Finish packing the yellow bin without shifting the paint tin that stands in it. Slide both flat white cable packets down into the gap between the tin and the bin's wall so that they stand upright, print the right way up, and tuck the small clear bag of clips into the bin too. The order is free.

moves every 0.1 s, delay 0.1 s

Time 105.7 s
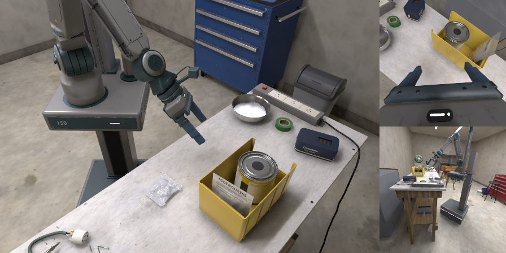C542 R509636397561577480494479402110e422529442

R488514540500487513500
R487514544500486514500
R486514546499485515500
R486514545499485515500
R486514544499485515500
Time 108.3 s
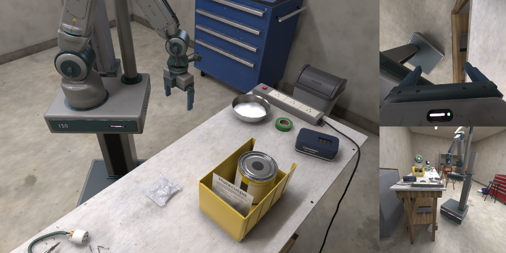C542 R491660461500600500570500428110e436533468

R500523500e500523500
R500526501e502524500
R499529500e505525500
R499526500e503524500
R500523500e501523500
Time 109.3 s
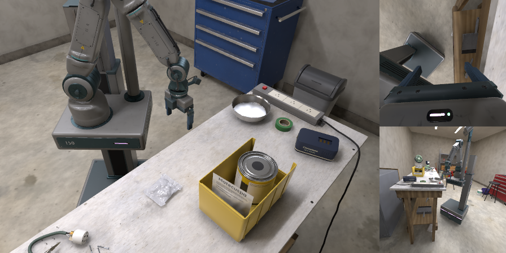C542 R490684461500600500570500428110e437555468

R500522500e500522500
R500523500e501522500
R500522500e500522500
R499522500e499522500
R500521500e498522500
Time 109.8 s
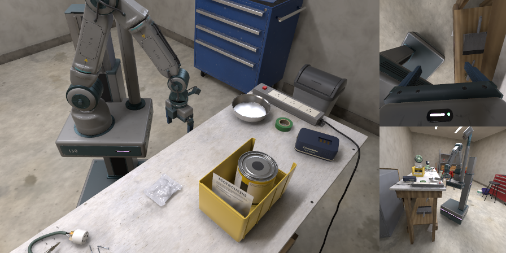C542 R491696461500600500570500428110e437566468

R500522500e500523500
R500522500e500523500
R499522500e500522500
R499521500e500522500
R500521500e500522500
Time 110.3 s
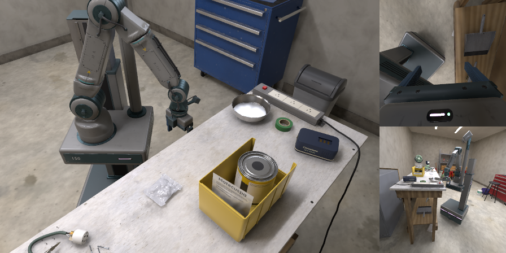C542 R490707461500600500570500428110e437578468

R500522500e500522500
R500523500e501523500
R500523500e501523500
R500522500e500522500
R500522500e500522500
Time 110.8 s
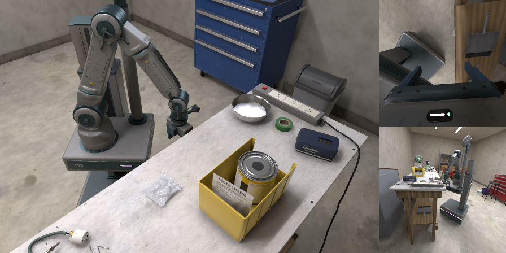C542 R490718461500600500570500428110e437589468

R500521500e499522500
R500522500e500523500
R500522500e500523500
R500523500e501523500
R500522500e500522500
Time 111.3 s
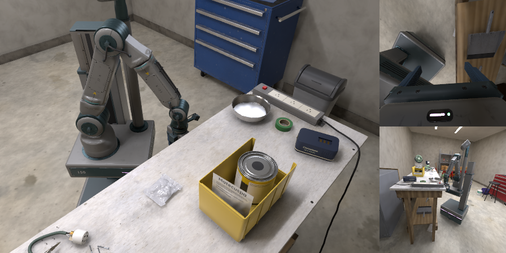C542 R491729461500600500570500428110e437600468

R500521500e500522500
R500521500e499522500
R500523500e500523500
R500523500e500523500
R499522500e500523500
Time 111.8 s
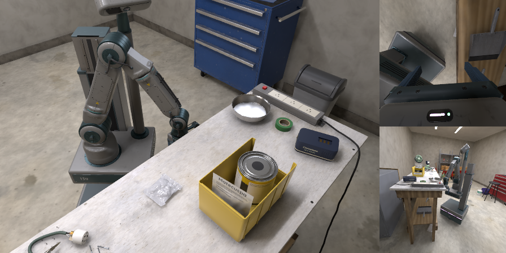C542 R491740461500600500570500428110e437611468

R499522500e500522500
R500521500e500522500
R500521500e499522500
R500518500e497521500
R500515500e495520500
